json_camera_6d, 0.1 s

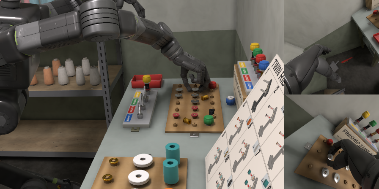R 183 -23 1271, 11 92 38, 98 -4 -18, 22, tips 15 28 124, 24 65 125, 6 65 125, -10 41 66, -21 39 59. L -57 -315 1564, 7 92 39, -99 11 -8, 96, tips 15 12 123, 21 -106 124, 4 -106 125, -13 -107 122, -28 -104 102. Base. Camera 508, -7 -92 -39
{"right": {"position": [0.183, -0.023, 1.271], "rotation": [0.151, -0.397, 0.905, 0.983, -0.038, -0.181], "gripper": 0.022, "thumb": [0.015, 0.028, 0.124], "index": [0.024, 0.065, 0.125], "middle": [0.006, 0.065, 0.125], "ring": [-0.010, 0.041, 0.066], "little": [-0.021, 0.039, 0.059]}, "left": {"position": [-0.057, -0.315, 1.564], "rotation": [0.118, 0.376, -0.919, -0.991, 0.109, -0.083], "gripper": 0.096, "thumb": [0.015, 0.012, 0.123], "index": [0.021, -0.106, 0.124], "middle": [0.004, -0.106, 0.125], "ring": [-0.013, -0.107, 0.122], "little": [-0.028, -0.104, 0.102]}, "base": [0.000, 0.000, 0.000]}

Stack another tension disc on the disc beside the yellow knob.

{"right": {"position": [0.183, -0.023, 1.271], "rotation": [0.151, -0.396, 0.906, 0.983, -0.039, -0.181], "gripper": 0.004, "thumb": [0.016, 0.041, 0.121], "index": [0.023, 0.060, 0.124], "middle": [0.006, 0.059, 0.122], "ring": [-0.010, 0.041, 0.063], "little": [-0.021, 0.039, 0.057]}, "left": {"position": [-0.056, -0.315, 1.564], "rotation": [0.118, 0.376, -0.919, -0.991, 0.109, -0.083], "gripper": 0.096, "thumb": [0.015, 0.012, 0.123], "index": [0.021, -0.106, 0.124], "middle": [0.004, -0.106, 0.125], "ring": [-0.013, -0.107, 0.122], "little": [-0.028, -0.104, 0.102]}, "base": [0.000, 0.000, 0.000]}
